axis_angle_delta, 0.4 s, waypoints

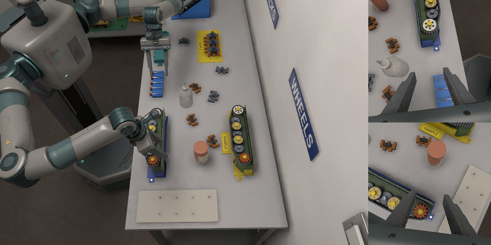R 697 -185 199, 23 25 -94, 74 -68 0, 60. L 478 164 174, 20 -38 -91, -89 -47 0, 60. Base. Camera 1045 -542 1122, -30 45 -84, 88 46 -6

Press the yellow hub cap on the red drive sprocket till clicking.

done
